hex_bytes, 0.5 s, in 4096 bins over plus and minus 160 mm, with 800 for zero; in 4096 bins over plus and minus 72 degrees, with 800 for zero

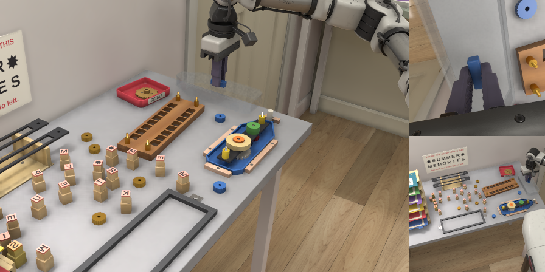R 62 542 1126, 0 100 0, -52 0 -86, 13. Camera 602, 3 53 85, 100 -5 0

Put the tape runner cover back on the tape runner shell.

8B78AE57E7F47F7947EC4
